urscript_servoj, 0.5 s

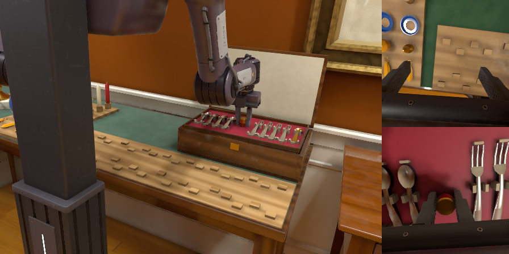R joints 12 5 -2 81 -25 -84 26, 535 -223 114, 13 -4 -99, -1 -100 4, 27. L joints -27 -4 18 131 37 -97 -53, 296 362 205, 14 5 -99, 3 -100 -5, 110. Torso joints 918. Base. Camera -523 -509 495, 85 40 -36, 44 -89 5
servoj([0.2023, 0.0854, -0.0317, 1.4157, -0.4364, -1.4695, 0.4603]) # right
rq_move(192) # right
servoj([-0.4675, -0.0718, 0.3132, 2.2885, 0.6512, -1.6913, -0.9213]) # left
rq_move(0) # left
set_torso([0.918])
set_base([0.000, 0.000, 0.0000])

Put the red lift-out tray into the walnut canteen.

servoj([0.2153, 0.0827, -0.0245, 1.3705, -0.4363, -1.4558, 0.4506]) # right
rq_move(255) # right
servoj([-0.4688, -0.0750, 0.3151, 2.2899, 0.6515, -1.6899, -0.9248]) # left
set_base([0.000, 0.000, -0.0004])
